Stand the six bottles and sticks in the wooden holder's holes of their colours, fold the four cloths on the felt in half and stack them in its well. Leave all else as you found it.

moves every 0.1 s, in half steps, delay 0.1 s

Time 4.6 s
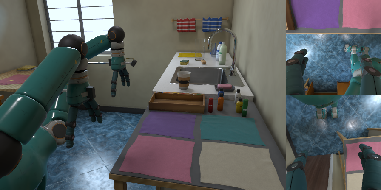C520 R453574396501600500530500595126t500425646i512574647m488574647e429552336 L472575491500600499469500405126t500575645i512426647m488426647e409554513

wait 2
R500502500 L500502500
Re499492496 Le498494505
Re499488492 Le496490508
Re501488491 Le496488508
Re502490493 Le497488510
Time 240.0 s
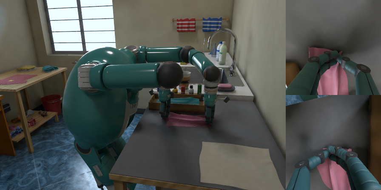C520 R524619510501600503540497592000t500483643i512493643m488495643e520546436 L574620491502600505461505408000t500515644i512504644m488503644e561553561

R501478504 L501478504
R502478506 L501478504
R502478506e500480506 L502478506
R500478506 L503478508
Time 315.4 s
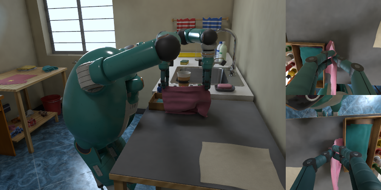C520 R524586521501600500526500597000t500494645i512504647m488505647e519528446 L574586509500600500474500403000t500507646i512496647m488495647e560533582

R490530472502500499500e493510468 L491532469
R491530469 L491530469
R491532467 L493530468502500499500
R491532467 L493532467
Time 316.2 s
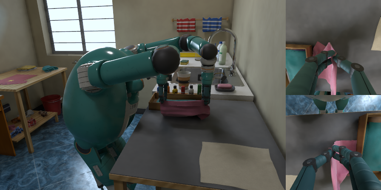C520 R521600507501600502526498597000t500494645i512504647m488505647e516536431 L571600495500600502475502403000t500507646i512496647m488495647e561540567

R491532467 L493532467502500499500
R491532467503500501500 L493532468
R491530467 L491530469501500497500
R491530469504500499500 L491530467503500497500
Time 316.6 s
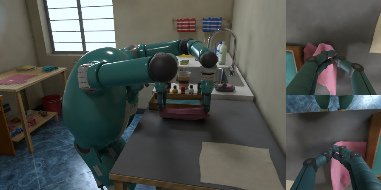C520 R518607500501600503526497597000t500494645i512504647m488505647e512541423 L569607488501600503475503403000t500507646i512496647m488495647e560544560

R491528469 L491526467
R491526469504500499500 L491526469502500499500
R491522469 L492522471502500499500
R492520471502500499500 L492520471504500499500
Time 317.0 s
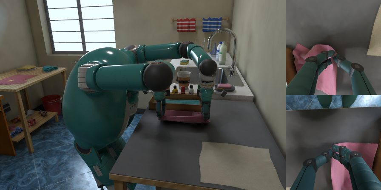C520 R517613493502600506526494596000t500494645i512504647m488505647e507545416 L567613481502600505475506403000t500507646i512496647m488495647e558547551

R494516470502500499500 L492516471
R492514471504500499500 L492514471502500499500
R493512473 L493512473502500499500
R493512475502500499500e473500476 L493510473502500499500
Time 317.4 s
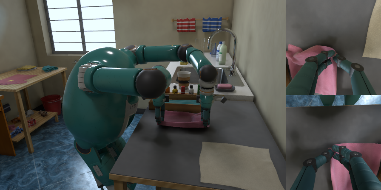C520 R515617487503600508526492596000t500494645i512504647m488505647e501547409 L565617475502600508475508404000t500507646i512496647m488495647e554549543

R494510477502500499500 L493508475502500499500
R495508479502500499500 L495508479502500499500
R494506483503500501500 L496508482502500499500
R497504486 L497506486
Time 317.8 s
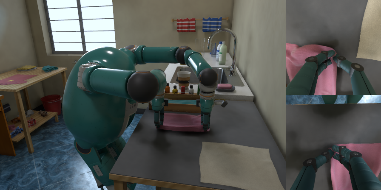C520 R514619482503600510525490596000t500494645i512504647m488505647e495547404 L564619470502600509475509404000t500507646i512496647m488495647e551551537

R497506492502500499500 L497508492502500499500
R499508498 L500512500504500499500
R501508504502500499500 L501510504
R503508508504500499500 L502508506502500499500
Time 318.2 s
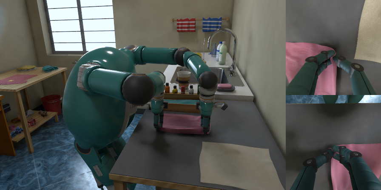C520 R513620480503599511525489596000t500494645i512504647m488505647e494548403 L563621469503599511475512404000t500507646i512496647m488495647e550552535

R503508509 L503508508502500499500
R503508508502500499500 L503510508
R502508506502500499500 L503508508502500499500
R500506506 L502506506
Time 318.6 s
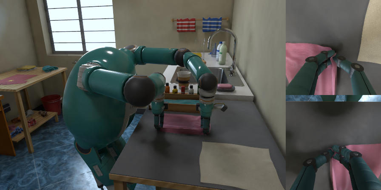C520 R514622482504599513525487596000t500494645i512504647m488505647e495550404 L564622470503599512475513404000t500507646i512496647m488495647e550553536

R500506506 L501504504502500499500
hold
hold
hold
Rt500529481i500477487m500476487 Lt500470480i500524486m500525486
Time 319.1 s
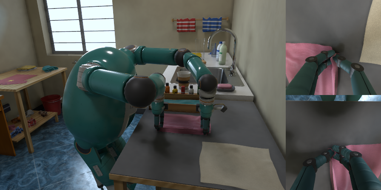C520 R514622482504599513525487596000t500494645i512504646m488505646e495550404 L564623471504599513475514404000t500506646i512496647m488495647e550553536

Rt500531478i500475485m500474485 L503504501t500467477i500526484m500528484
Rt500532478
hold
R500506500496500501500t500524485i500483490m500481489 L500504500494500502500t500475484i500519489m500520488
R499506498492500503500t500508495i500495496m500494496 L499502498491500503500t500490495i500506496m500507496
R499506496492500503500t500494500i500507500m500506500 L501502496491500503500t500505500i500493500m500494500
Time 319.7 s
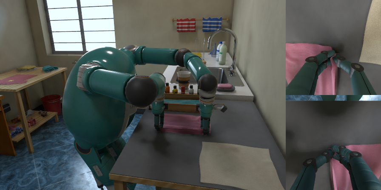C520 R514622482503599510525490596000t500494645i512504646m488505646e497550405 L564623471503600510475510404000t500506645i512496647m488495647e551553538

R498506494494500502500t500494501i500506501 L500504494t500504500i500495500m500496500
R498504494496500501500t500489502i500511501m500510501 L497502492496500501500t500510500i500490500m500491499
R499502496496500501500t500491502i500508501m500508501 Lt500509501i500493500m500494499
R498502494t500488501i500508500m500506500 L498502494496500501500t500513501i500489500m500493500
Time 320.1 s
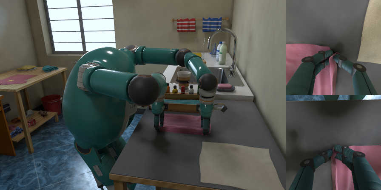C520 R514622481502600506525493596008t500488645i512513647m488514647e498549406 L564623470502600507475507404007t500512644i512488646m488487646e552553539

Rt500488501i500504500 L498502494t500512501i500494500
R497502492498500501500t500488501i500503500m500503500 L498502494498500501500t500513502m500496501
Rt500488501i500503500m500504500 L498502494t500513501i500497500m500496500
R500502494498500501500t500490501 L498502494498500501500
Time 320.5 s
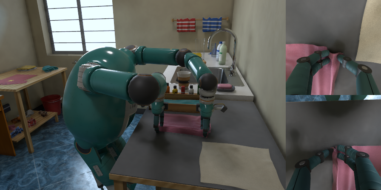C520 R513622481502600505525494597022t500478645i512518647m488518647e497549406 L564623469501600505475505403022t500521644i512482646m488483647e552553539

R500502494t500490501i500504500m500504500 L498502494t500511501i500497500m500496500
R499502492498500501500 L500502494t500509502
Rt500492501i500504500m500504500 L499502492t500509501i500500501m500501500
R498504494 L497502492498500501500t500504501i500500501m500501500
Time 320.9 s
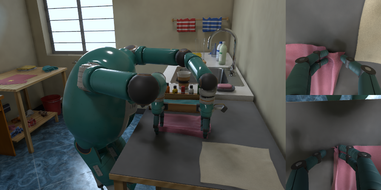C520 R513622480502600504525496597033t500472645i512522647m488522647e497549406 L563623468501600504475504403031t500527645i512479646m488479646e552554538

R498504494t500493501i500504500m500504500 Lt500501501i500497500m500497500
R497502492t500494501 L498502494t500498501i500495500m500494500
R499502492498500501500t500492501i500504500m500504500 L497502492t500500501i500493500m500492500
R499504492i500503500 L497502492t500502501i500495500
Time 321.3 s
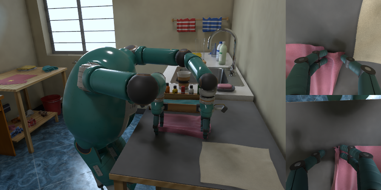C520 R513622479502600503525496597039t500469645i512526647m488526647e497549405 L563623467501600503475503403034t500526645i512475647m488475646e551554538

Rt500493501i500504500m500504500 L498502494t500505501i500496500m500495500
R498502494 L498502494t500507501i500497500
R497502492 L498502494t500508501
Lt500509501
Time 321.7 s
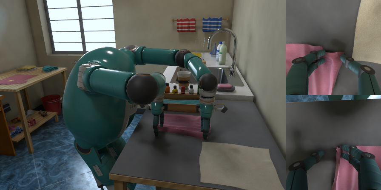C520 R513622478501600503525497597046t500466645i512529647m488529647e496549405 L563623466501600503475503403039t500527645i512471647m488471646e551554537

Rt500497501 L499502496t500508501
R499498498 L499498496498500501500t500508501
R499494498t500498501 L499492498
R502486499500500500500t500501500 L500486500t500503500
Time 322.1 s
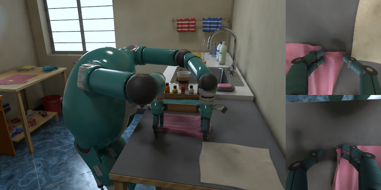C520 R513622477501600503525497597048t500464646i512529647m488529647e496548405 L563622466500600503475503403048t500535646i512471647m488471646e551554537

R501480502498500501500t500504500 L501480502t500497500
R502474506t500505499 L502474506498500501500t500495500
R503470508498500501500 L503470508
R504468511 L504468511498500501500
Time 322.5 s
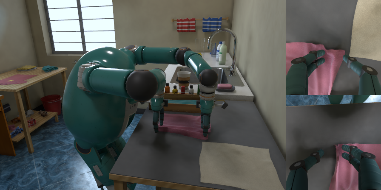C520 R513616478501600502525498597044t500468646i512529647m488529647e496545406 L563617467500600501475502403044t500532646i512471647m488471646e552550539

R503468514498500501500 L503468516
R503470516 L503472516498500501500
R505476515498502501500 L503476514
R503488509 L503486509
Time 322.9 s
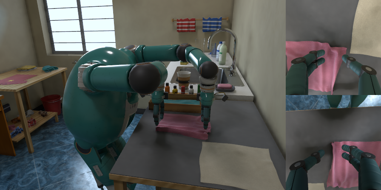C520 R514610482501600501526499597043t500469645i512529647m488529647e499541409 L564610470500600500475500403043t500531646i512471647m488471646e554547544

R501496502
hold
hold
R500502500t500504500i500496500m500496500
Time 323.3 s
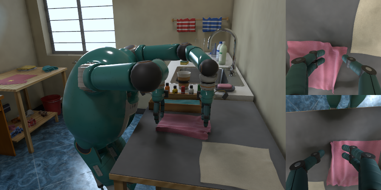C520 R514609482501600500526499597043t500469645i512529647m488529647e500540409 L564610470500600500475500403043t500531646i512471647m488471646e554546544

R501506497t500510500i500495500m500495500e497496499
R502508495503500501500t500505500i500495500m500495500
R502508495t500505500i500495500m500495500
R501510497502498499500t500503500i500495500m500495500
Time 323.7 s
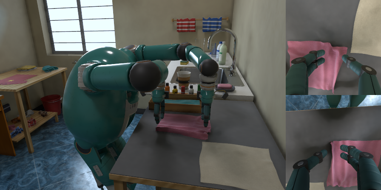C520 R514610481500600502526498597031t500476645i512524647m488524647e499540408 L564610470500600500475500403043t500531646i512471647m488471646e554546544

R503510497t500504499i500497499m500497499
R502510495502500499500t500514495i500490497m500490497
R503512497504502499500t500504499i500496499m500496499
R501514497504500499500t500510497i500491498m500491498
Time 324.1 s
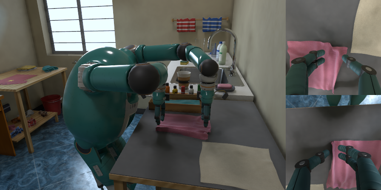C520 R515613480501600503526497597014t500486643i512516645m488517645e497542407 L564610470500600500475500403043t500531646i512471647m488471646e554546544

R501514497t500493503i500503502m500503502
R502512499
R502514499
R500516500t500497501
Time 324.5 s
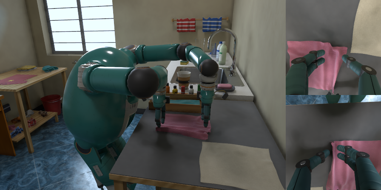C520 R515616480501600504525496597021t500480645i512519647m488519647e497544407 L564610470500600500475500403043t500531646i512471647m488471646e554546544

R501516502
R502514506i500501500
R503510508
R503506509
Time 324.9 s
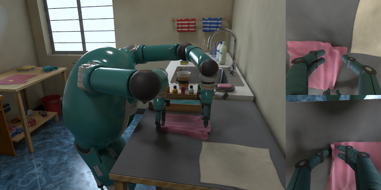C520 R515619481501600504525496597023t500479646i512520647m488519647e499547407 L564610470500600500475500403043t500531646i512471647m488471646e554546544

R503504514
R503504516
R503502516
R504504511
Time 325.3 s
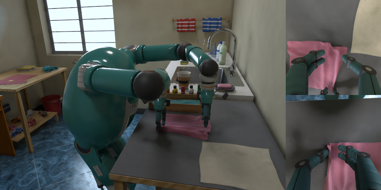C520 R516620484501600504525496597023t500479646i512520647m488519647e502548410 L564610470500600500475500403043t500531646i512471647m488471646e554546544

R503506508
R501508502
R499510498
R499510496
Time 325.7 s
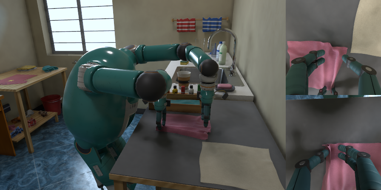C520 R516621485501600504526496597023t500479646i512520647m488519647e503549411 L564610470500600500475500403043t500531646i512471647m488471646e554546544

R498508494
R499506496
R499504498
R499504498
hold
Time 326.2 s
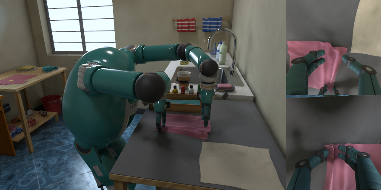C520 R516622484501600504525496597022t500480645i512520647m488519647e502549410 L564610470500600500475500403043t500531646i512471647m488471646e554546544

Rt500498501
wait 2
R500500500t500497501
R500496500
R499494503t500497501
R499494504t500499500
R498498507t500501500
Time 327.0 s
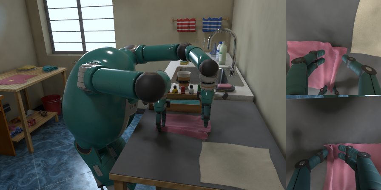C520 R516621485501600504525496597025t500478646i512520647m488519647e502549411 L564610470500600500475500403043t500531646i512471647m488471646e554546544

R500502506
R499504504
R499508503
R498508501
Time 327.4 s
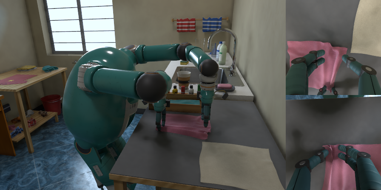C520 R516622486502600504525496597024t500479646i512520647m488519647e503550411 L564610470500600500475500403043t500531646i512471647m488471646e554546544

R498508501
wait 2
R498508501t500498500i500502500m500503500
R497508499t500495500i500504500m500504500
R499508496t500494500m500504500
R498508494t500492501i500503500m500504500
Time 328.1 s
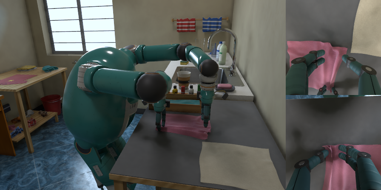C520 R516622485502600503525496597026t500479644i512522647m488522647e503550411 L564610470500600500475500403043t500531646i512471647m488471646e554547544

R498506494t500490502i500503500m500503500
R497506492t500489502i500505500m500505500
R497506492t500488502i500506500m500505500
R497506492t500486502i500506500m500506500
